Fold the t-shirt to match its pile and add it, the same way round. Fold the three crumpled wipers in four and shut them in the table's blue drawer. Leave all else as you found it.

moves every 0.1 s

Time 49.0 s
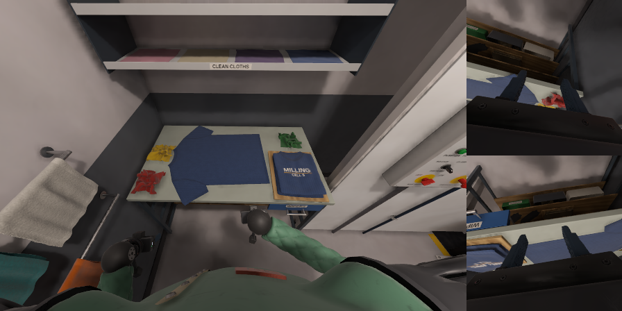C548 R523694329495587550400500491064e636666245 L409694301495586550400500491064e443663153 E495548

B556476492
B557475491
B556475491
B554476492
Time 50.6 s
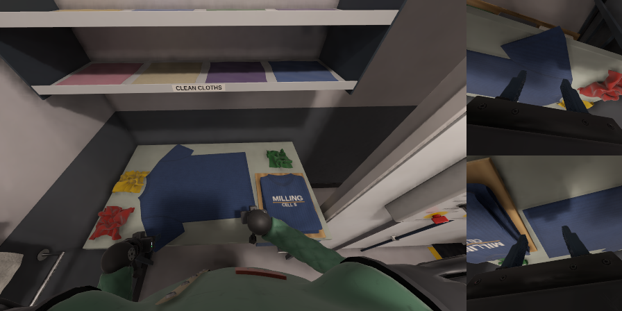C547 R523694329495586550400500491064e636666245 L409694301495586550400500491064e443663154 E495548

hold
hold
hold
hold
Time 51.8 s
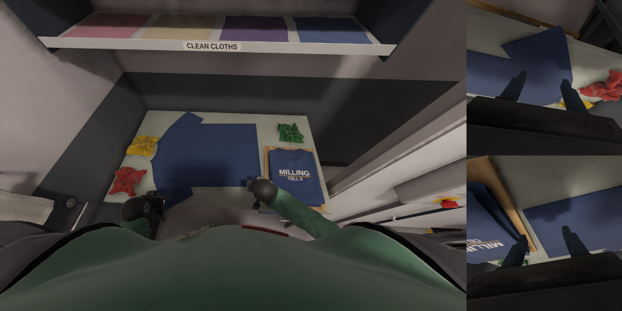C558 R531691329499587550400500500064e636663235 L415691311500587550400500500064e437660161 E500558

hold
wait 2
R500502501500500500497 L500503500500500500497
R501507503499500500496 L500507501499500500500
R502513505498500500500 L501513501498500500496
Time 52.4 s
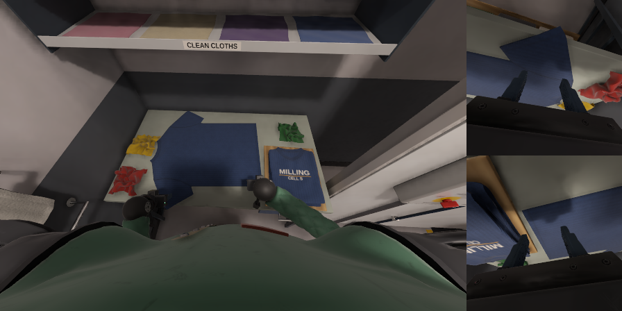C558 R532692330499587550400500500060e636663236 L415692311500587550400500500061e437660162 E500558

R502517507497500500500 L501518502497500500497
R502521510497500500500 L502523502497500500500
R503524511497500500496 L502524502497500500500
R503524510497500499500 L502525501497500500500
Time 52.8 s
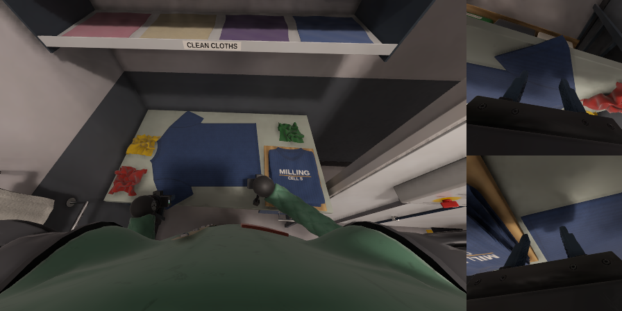C558 R533703335500589545400500500056e635663237 L416703313500589545400500500058e437662164 E500558

R503522508497500499500e498501507 L501523502497500500496
R501520506498500500500e499501506 L501521501
R501517504 L500517500498500500500
R500512501499500500500 L500512499
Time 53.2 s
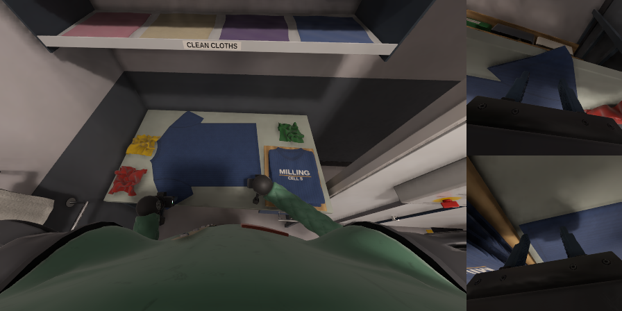C558 R534711337500590543400500500056e634664239 L417711313500591542400500500054e438663166 E500558

R500509500499500500497 L500509500
R499506499 L499507499
R499506499 L499506499
R499505499 L499505499
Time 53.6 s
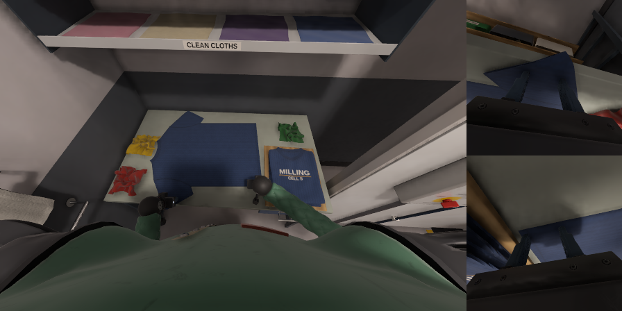C558 R534714337500591542400500500053e634664238 L417714313500591542400500500054e438664166 E500558

L500503499
R500502499 L499502499
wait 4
R498502499500500500495 L500502499500500500494
R497502499500500500490 L501502499500500500490
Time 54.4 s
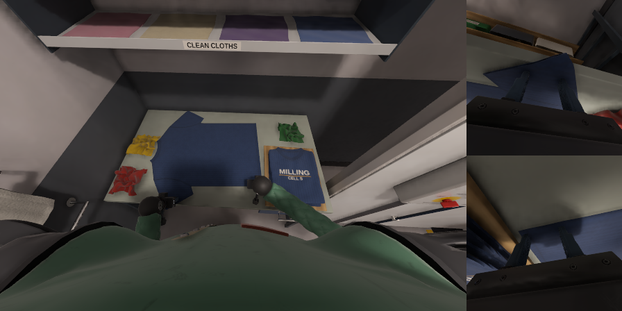C558 R534714338500591542400500500053e634664239 L417714314500590543400500500054e438664167 E500558

R496502499 L501502499500500500490
R496502499500500500490 L501502499500500499490
R496502499500500500493 L501502499500500500490
R496502499500500500490 L501502499499500500490
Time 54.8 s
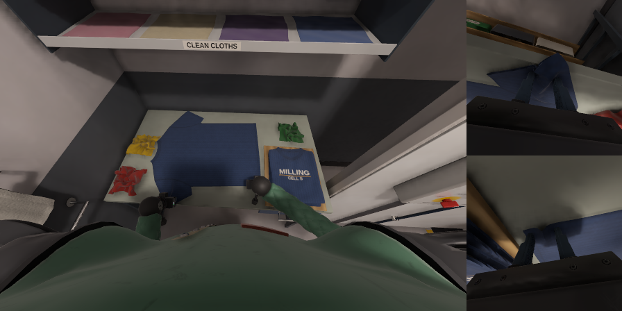C558 R533714338500590543400500500037e633665239 L417714314500590543400500500035e438664167 E500558

R496502500 L501503499499500500495
R496502500500500500493 L501503499500500499490
R496502499 L501503499e504500500
R496502499499500500494 L501503499500500500494
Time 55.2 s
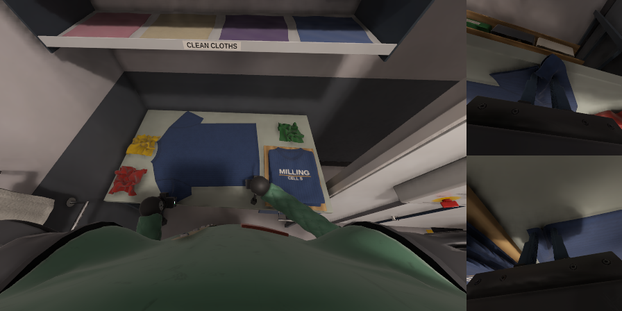C558 R532714338500590543400500500024e632665239 L418714314500590543400500500024e439664167 E500558

R495503499
R496503499500500500493 L501503499499500500494
R496503499 L502503499
R496503499500500500493 L501503499500500499493
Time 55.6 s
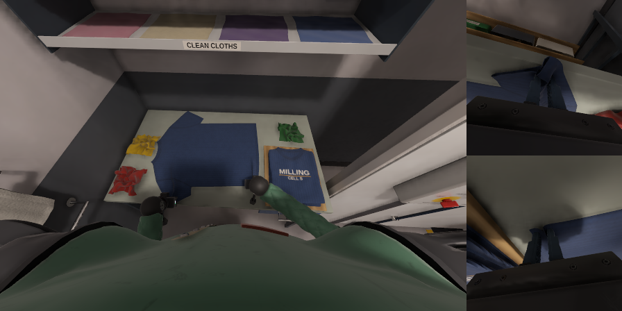C558 R531714338501590543400501500013e630666239 L418715314499591542400499500013e440664167 E500558

R495503499499500500493 L502503499500500499493
R495503499
hold
R497503499500499501500
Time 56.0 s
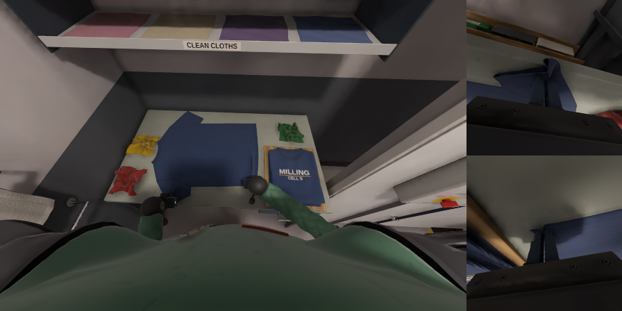C558 R530714338501591542400501500005e629667239 L419714314500590543400500500004e440664167 E500558

hold
hold
hold
R498501500 L501498502
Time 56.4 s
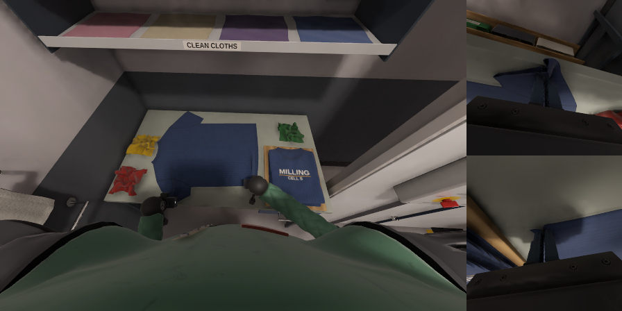C558 R530714338500590543400500500005e630666239 L419714314500590543400500500004e440664167 E500558

R498498502 L501493506
R498495504499500500500 L500488510
R498492505 L499483512
R499489506499500500500 L499480513
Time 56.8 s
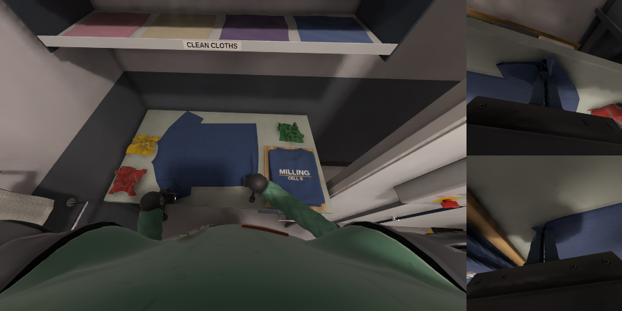C558 R529712339500591541400500500004e629667240 L419709318500591542400500500004e439666170 E500558

R500487506498500500500e500499511 L499478514
R500487507498500500500e500499513 L499477516
R500487508497500500500 L499476518
R499487509497500500500 L500475519
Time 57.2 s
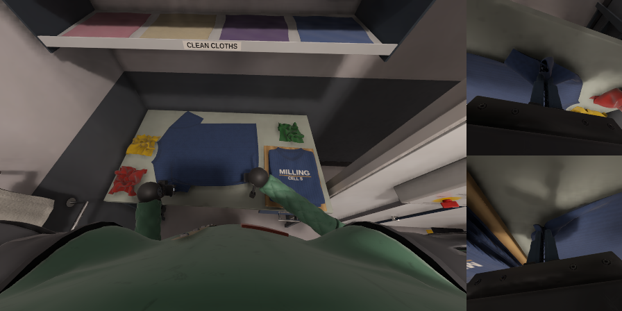C558 R530707343500593538400500500004e629667245 L419700325500591542400500500004e437670178 E500558

R499485509496500500500 L500474520499500500500
R500485509496500500500 L499473522e496515536
R500486510495500500500 L499474523
R500486511495500500500 L500474524499500500500
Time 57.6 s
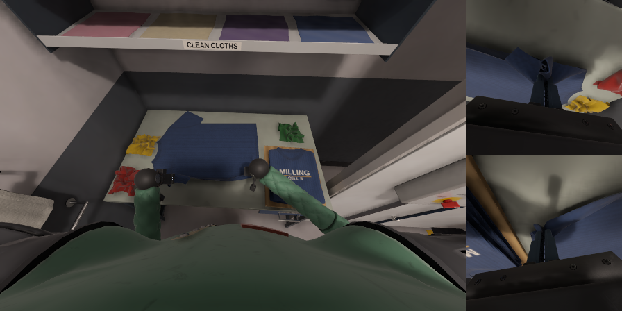C558 R530702346500594533400500499004e627667251 L419690333500591541400500500004e435676191 E500558

R500486511494500500500 L500475525498500500500
R499488511493500500500 L499477525498500500500
R499489512493500500500 L499480526497500500500
R500490512493500500500 L500483526497500500500
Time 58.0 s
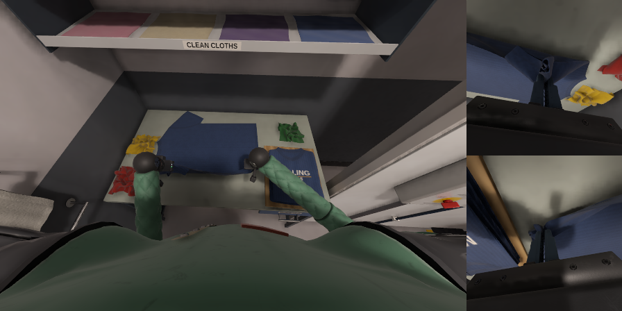C558 R530697352500597523400500500004e624668258 L419680345500593538400500499004e432680208 E500558

R500491512493500500500 L500485527496500500500
R500492512492500500500 L499488527496500500500
R500495512491500500500 L499492527495500500500
R500496513491500500500 L500495528494500500500
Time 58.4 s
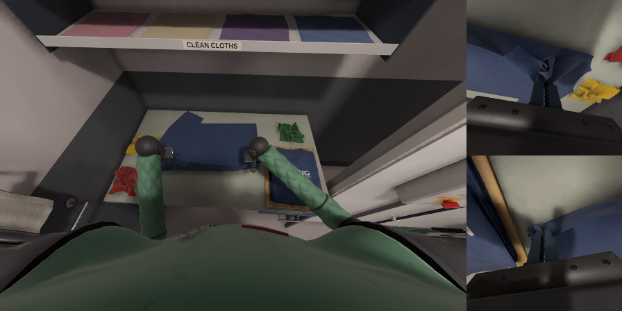C558 R530695357500599511400500499004e620668266 L419676357500595531400500499004e429683226 E500558

R500499512491500499500 L500499527493501500500
R500500512491500499500 L500503527492501500500e498500546
R500502511490500500500e490498522 L499507526491500500500
R500504512490500500500e496493527 L500510527491500500500
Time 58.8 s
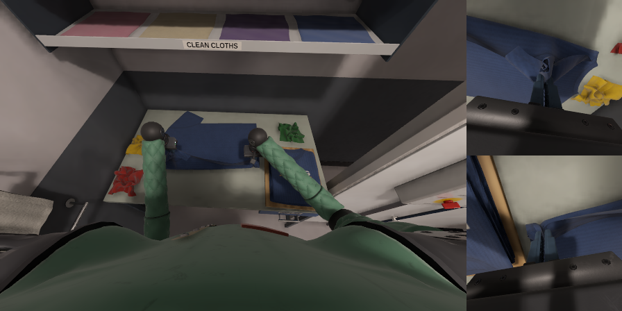C558 R530696362500600497400500499004e615668274 L419679368500598519400500500004e427683244 E500558

R500505512490500500500e502488531 L500512526490500500500
R501505510491501500500e505487530 L501514523490500500500
R501505509492500500500e504488527 L500513520491500500500e488494533
R500506508493500500500e503488525 L501513518491500500500e456488529
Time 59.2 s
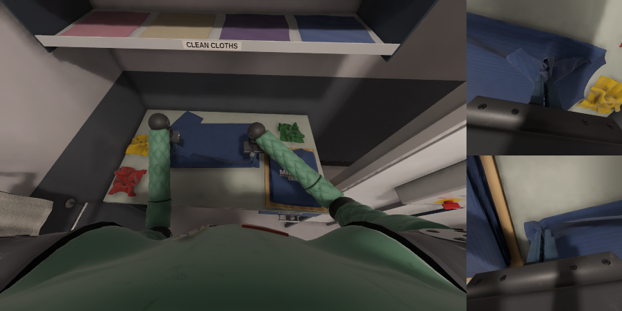C558 R530699366501599484400500499004e616663284 L419685378500600505400500500004e425681258 E500558

R500506507493500500500e503488525 L500514518490500500500e431480530
R500507508492500500500e502487525 L498517518489500500500e431475534
R499508509492500501500e501486527 L498520519488500499500e444473539
R500509509492500501500e501485529 L500521520487500499500e457472543
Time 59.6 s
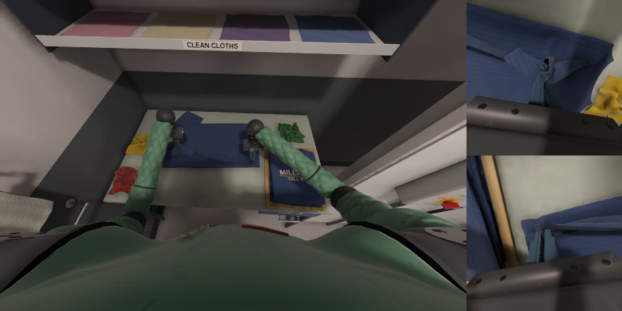C558 R530703370500596473400500499004e619658294 L419693386499599488400500500004e399672270 E500558

R501509509491500500500e500484529 L500521520487500499500e467472545
R502509508492500500500e498484528 L501520519487500499500e476473544
R501508507492500500500e496486524 L501518517487500499500e483473544
R501507506493500501500e494490520 L501517515488500500500e491476542
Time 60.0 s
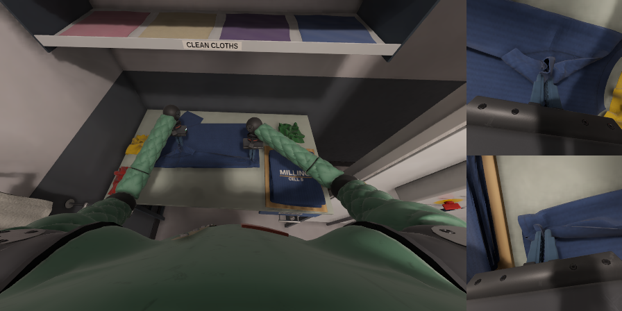C558 R530707373501592461400501499004e619652303 L419702393500595469400500500004e387661286 E500558

R500506506494500501500e493492518 L500515513489500500500e496477540
R501506505495501500500e493492517 L501513512490499500500e500479538
R501505504495500500500e493492517 L500511510491499500500e502481534
R501504503496500500500e494493515 L500509508493500500500e505484530
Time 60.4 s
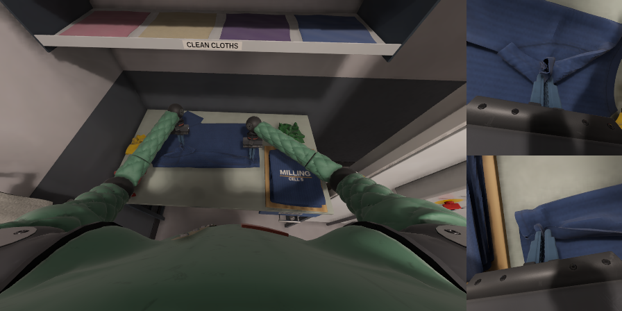C558 R530710375500589454400500499004e618648309 L419708398500589455400499500004e385652299 E500558

R500502502e494495511 L501504504496500499500e506490520
hold
R501499498 L501498499
hold
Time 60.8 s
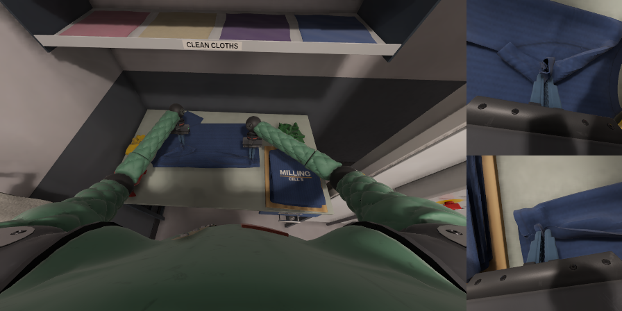C558 R530710376500588453400500500004e618647310 L419709399501588453400500500004e385650302 E500558

hold
hold
R501499500 L502499500
R502500500 L503499500
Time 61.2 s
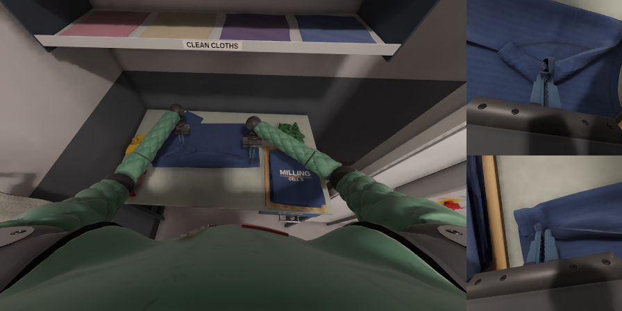C558 R530710376500588453400500500004e618647311 L419709399501588453400500500004e385651303 E500558

hold
hold
L501498499
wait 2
R501500498e498497506 L500500498e502496508
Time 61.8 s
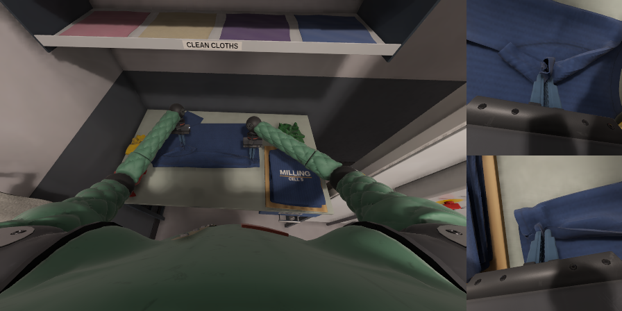C558 R531710376500588453400500500004e618647311 L419709400501588453400500500004e385651303 E500558

R501501496e500494508 L500502496e498494508
R502503494e502493508 L500504495e496494506
R502504494e502494506 L500505494e497495506
R502504493e500497504 L499505494e497494506
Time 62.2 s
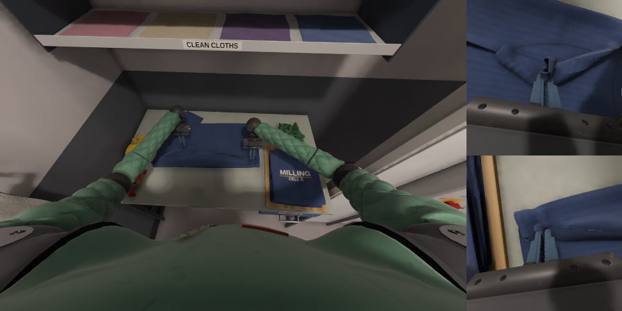C558 R531712374501588453400500500004e621645312 L419711398500588453400500500004e382649303 E500558

R501502495500500500509 L500504495500500500510e498494507
hold
hold
L500498499
